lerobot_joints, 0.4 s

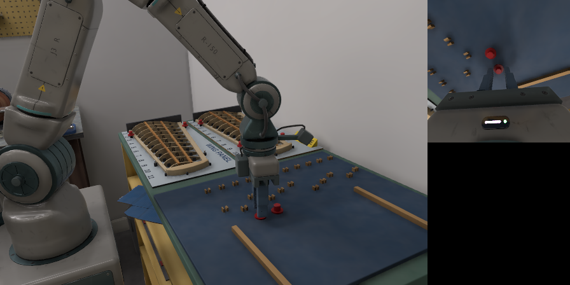R joints 22 21 2 120 -1 40 -3, 454 -147 34, 0 0 -100, -29 -96 0, 25. Torso joints 510. Base. Camera 161 -663 387, 34 88 -34, 92 -39 -7
{"j1.pos": 22.0, "j2.pos": 20.7, "j3.pos": 1.8, "j4.pos": 119.8, "j5.pos": -0.9, "j6.pos": 39.8, "j7.pos": -2.7, "grip.pos": 23, "t1.pos": 510.5, "forward.pos": 0.0, "left.pos": 0.0, "turn_left.pos": 0.0}

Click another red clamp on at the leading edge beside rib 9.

{"j1.pos": 21.9, "j2.pos": 21.6, "j3.pos": 1.7, "j4.pos": 120.1, "j5.pos": -0.9, "j6.pos": 38.4, "j7.pos": -2.7, "grip.pos": 23, "t1.pos": 510.5, "forward.pos": 0.0, "left.pos": 0.0, "turn_left.pos": 0.0}
